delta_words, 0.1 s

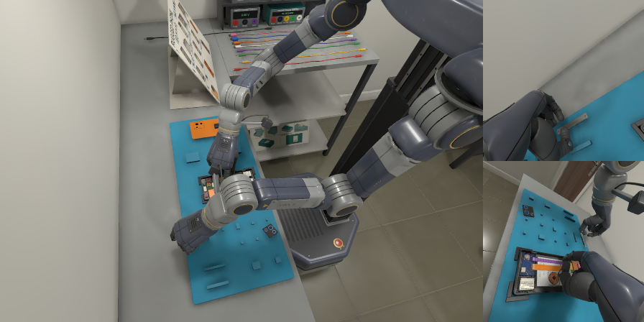R -8 692 436, 0 100 0, -27 0 -96, 0, tips 33 78 94, 29 110 121, 5 40 64, -10 37 59, -22 38 55. L -92 691 232, 0 100 0, 95 0 30, 4, tips 18 -33 106, 18 -61 108, 6 -44 74, -10 -40 67, -21 -39 60. Base. Camera 1518, 4 82 57, 100 -5 0

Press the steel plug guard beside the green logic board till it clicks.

R left 1t500500500i500501500m500499500r500500500l500500501 L right 0 close 1t500500500i500501501m500500500r500500500l501500500 B500500500
